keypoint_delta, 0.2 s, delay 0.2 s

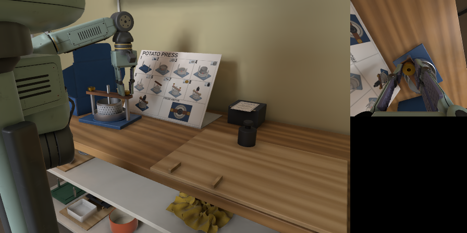R -188 219 944, 0 100 0, -85 0 -53, 27. Base. Camera 356, 0 33 94, 100 0 0

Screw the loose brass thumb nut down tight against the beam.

R500499500494500460506500539 B500500500
